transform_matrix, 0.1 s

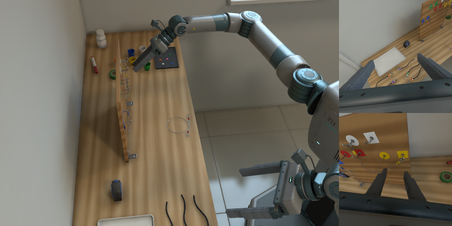R 525 -780 242, 79 -9 -61, -36 -87 -33, 50. L 625 29 448, 52 -61 -60, -80 -60 -8, 128. Base. Camera 1034 350 1289, -35 -58 -74, -86 52 0
right matrix: 0.497 -0.359 0.790 0.525 -0.481 -0.872 -0.093 -0.780 0.722 -0.333 -0.606 0.242; gripper: 0.050
left matrix: 0.307 -0.799 0.518 0.625 -0.521 -0.596 -0.611 0.029 0.796 -0.082 -0.599 0.448; gripper: 0.128
base: 0.000 0.000 0.000

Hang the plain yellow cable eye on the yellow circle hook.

right matrix: 0.487 -0.387 0.783 0.540 -0.377 -0.902 -0.212 -0.732 0.788 -0.192 -0.585 0.273; gripper: 0.038
left matrix: 0.307 -0.798 0.518 0.625 -0.521 -0.596 -0.611 0.029 0.797 -0.083 -0.599 0.448
